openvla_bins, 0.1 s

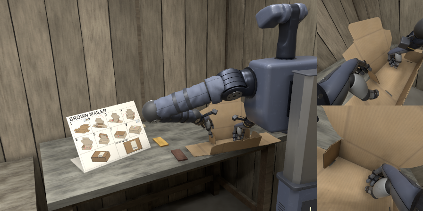R 466 208 1643, -12 95 28, -15 -30 94, 6, tips 15 36 125, 21 59 126, 4 56 124, -13 58 121, -28 61 109. L 298 144 1546, 46 78 42, -17 54 -83, 60, tips 15 -9 125, 21 -84 125, 4 -84 125, -13 -85 122, -28 -87 109. Base. Camera 1522, -4 -95 -30

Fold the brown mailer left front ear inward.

128 128 128 128 128 128 41 128 128 128 128 128 128 128 128 128 128 128 128 128 128 128 124 130 123 124 118 117 158 128 128 128 128 128 128 128 128 128 128 128 128 128 128 128 128 128 128
